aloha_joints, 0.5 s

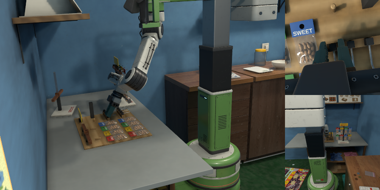R joints -57 58 130 129 -9 -85 -91, 621 -86 847, 52 1 -85, 2 -100 0, 23. Torso joints 548. Base. Camera 899 1550 1459, -29 -91 -29, -95 31 -6
[-0.988, 1.004, 2.274, 2.253, -0.154, -1.483, -1.591, 0.25, 0.548, 0.000, 0.000, 0.000]

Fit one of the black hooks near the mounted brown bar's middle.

[-0.990, 1.012, 2.256, 2.280, -0.171, -1.504, -1.583, 0.08, 0.548, 0.000, 0.000, 0.000]
